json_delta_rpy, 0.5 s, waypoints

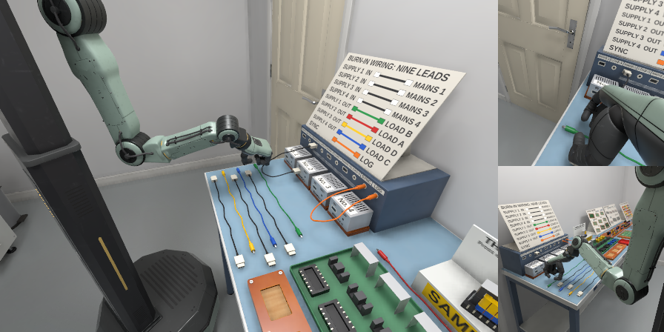R 449 -298 38, 19 30 -93, 84 -54 0, 14, tips 22 33 128, 23 80 130, 8 52 89, -13 48 80. Base. Camera -209 -826 547, 64 55 -53, 63 -77 -4

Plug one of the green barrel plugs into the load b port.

{"arm": {"position": {"x": 4.6, "y": 3.8, "z": -12.0}, "rotation": {"roll": 0.1, "pitch": -0.1, "yaw": 0.3}, "grip": 0.10, "thumb": {"thumb_x": 0.0, "thumb_y": 3.0, "thumb_z": 0.0}, "index": {"index_x": 0.0, "index_y": -3.0, "index_z": 0.0}, "middle": {"middle_x": 0.0, "middle_y": 0.4, "middle_z": -0.4}, "ring": {"ring_x": 0.0, "ring_y": 0.0, "ring_z": 0.1}}, "base": {"forward": 0.1, "left": 0.0, "turn_left": 0.0}}
